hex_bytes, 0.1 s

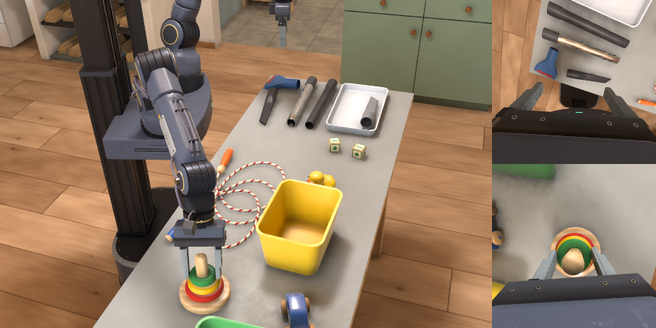R -145 945 885, -1 94 -35, -100 1 5, 61. L 87 770 1770, 0 100 0, -9 0 -100, 110. Base. Camera 1778, -3 59 81, 100 5 0

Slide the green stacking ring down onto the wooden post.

80080080080080080088E800800800800800800000800800800
